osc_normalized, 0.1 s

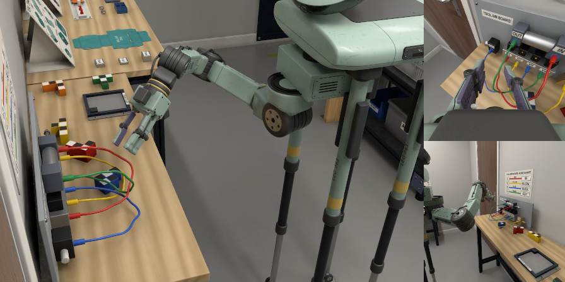R 706 56 235, 65 47 -59, 55 -84 -6, 40. Base. Camera 860 1127 973, -28 -78 -57, -95 32 2

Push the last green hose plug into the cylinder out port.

[-0.016, 0.000, 0.003, -0.006, -0.018, 0.001, 0.34, 0.000, 0.000, 0.000]
